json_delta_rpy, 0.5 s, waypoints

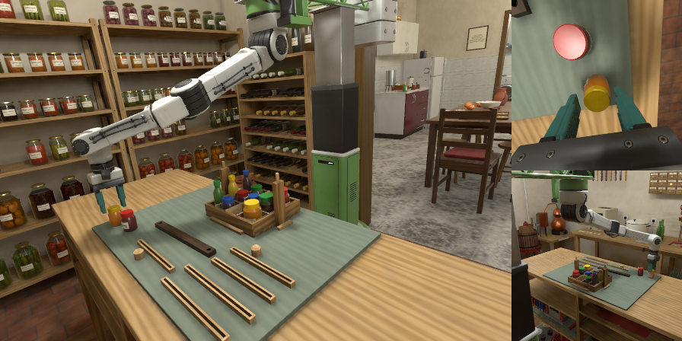R 906 -216 80, 0 0 -100, 100 0 0, 53. Base. Camera 1126 780 430, -63 -72 -29, -73 67 -9

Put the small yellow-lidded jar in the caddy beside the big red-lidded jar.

{"arm": {"position": {"x": -0.3, "y": -0.4, "z": 0.0}, "rotation": {"roll": 0.0, "pitch": -0.1, "yaw": 0.0}, "grip": 0.14}, "base": {"forward": 0.0, "left": -0.1, "turn_left": 0.0}}
